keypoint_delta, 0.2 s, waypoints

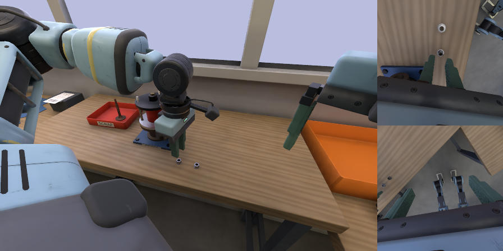R 196 150 128, 0 100 0, 70 0 -71, 110. L -29 301 307, 0 100 0, -47 0 -89, 22. Camera 356, 0 58 81, 100 0 0

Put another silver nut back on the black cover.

R500500500 L500521499512500496489500504
